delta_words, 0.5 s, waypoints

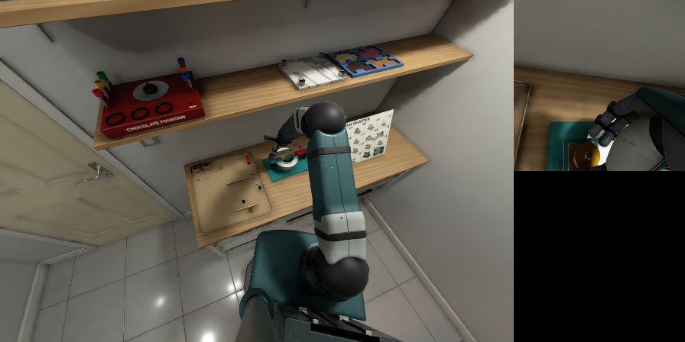R 99 786 613, -24 95 -21, 25 27 93, 35, tips 15 21 125, 24 72 125, 6 71 124. Base. Head 10 58. Camera 963, 0 85 53, 100 0 0

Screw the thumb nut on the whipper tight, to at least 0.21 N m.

R left 4 down 3 near 3 tipaway 3 ccw 19 tipright 8 open 3t500500500i500500500m501507503 B500500500 E501500
